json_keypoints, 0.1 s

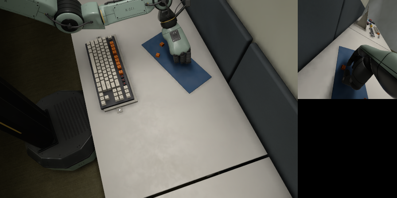R 739 -287 830, 18 -1 -98, -17 -99 -2, 6, tips 22 38 129, 24 75 130, 8 52 89, -13 48 80. Camera 370 -762 1620, 16 41 -90, 89 -46 -5
{"arm": {"points": [717.9, -285.3, 948.1, 741.2, -274.1, 830.3, 736.9, -299.5, 829.8], "thumb": [21.9, 38.4, 129.1], "index": [23.7, 74.6, 130.4], "middle": [7.7, 51.8, 89.4], "ring": [-13.2, 48.3, 79.9]}}

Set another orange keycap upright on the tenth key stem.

{"arm": {"points": [718.6, -287.0, 945.9, 741.9, -275.9, 828.0, 737.7, -301.0, 827.5], "thumb": [21.8, 38.4, 129.0], "index": [23.2, 75.0, 131.1], "middle": [7.7, 52.0, 89.7], "ring": [-13.2, 48.3, 79.3]}}
